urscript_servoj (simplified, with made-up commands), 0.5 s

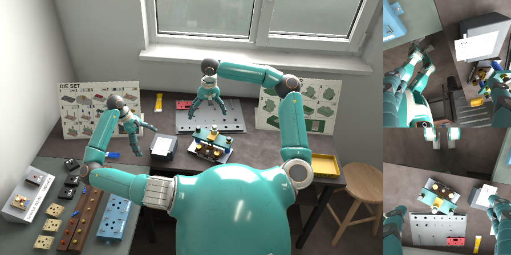R joints 144 42 -80 86 122 -98 -12, 439 21 1103, 0 0 -100, 0 100 0, 126, tips 0 -75 146, 12 74 147, -12 74 147. L joints 59 68 -4 99 -74 111 9, 454 291 943, -15 -47 -87, 84 -52 14, 126, tips 0 75 145, 12 -74 147, -12 -74 147. Torso joints 396. Base. Camera -542 209 1979, 71 -9 -69, -11 -99 1
right: servoj([2.5183, 0.7264, -1.3956, 1.5003, 2.1220, -1.7034, -0.2109])
right: rq_move(0)
right: set_thumb([0.000, -0.075, 0.146])
right: set_index([0.012, 0.074, 0.147])
right: set_middle([-0.012, 0.074, 0.147])
left: servoj([1.0379, 1.1903, -0.0777, 1.7211, -1.2869, 1.9381, 0.1498])
left: rq_move(0)
left: set_thumb([0.000, 0.075, 0.145])
left: set_index([0.012, -0.074, 0.147])
left: set_middle([-0.012, -0.074, 0.147])
set_torso([0.396])
set_base([0.000, 0.000, 0.0000])

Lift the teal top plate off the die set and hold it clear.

right: servoj([2.5199, 0.7271, -1.3945, 1.5000, 2.1225, -1.7040, -0.2107])
left: servoj([1.3804, 1.1248, -0.4456, 1.6469, -1.3720, 1.9019, 0.2480])
